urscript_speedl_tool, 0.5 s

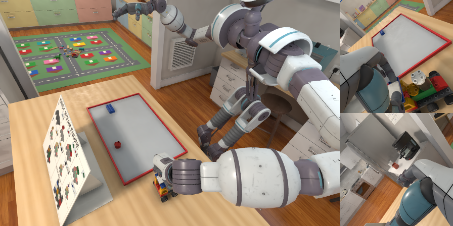R -218 325 1139, -26 25 -93, -95 8 29, 119, tips 21 -14 152, 30 130 154, 6 130 155. L 40 668 351, -5 100 -2, 52 1 -85, 14, tips 24 -34 134, 26 -79 135, 9 -56 78. Base. Camera 783, 7 67 74, 99 -10 0

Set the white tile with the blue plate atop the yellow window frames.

speedl(in_tool([0.000, 0.000, 0.000, 0.00, 0.00, 0.00]), a=5) # right
rq_move(0) # right
set_thumb([0.000, 0.000, 0.000]) # right
set_index([0.000, 0.000, 0.000]) # right
set_middle([0.000, 0.000, 0.000]) # right
speedl(in_tool([0.000, 0.001, 0.003, -0.01, 0.00, 0.00]), a=5) # left
rq_move(255) # left
set_thumb([-0.003, 0.022, 0.012]) # left
set_index([-0.004, -0.019, 0.012]) # left
set_middle([0.000, 0.000, -0.002]) # left
set_base([0.000, 0.000, 0.000])
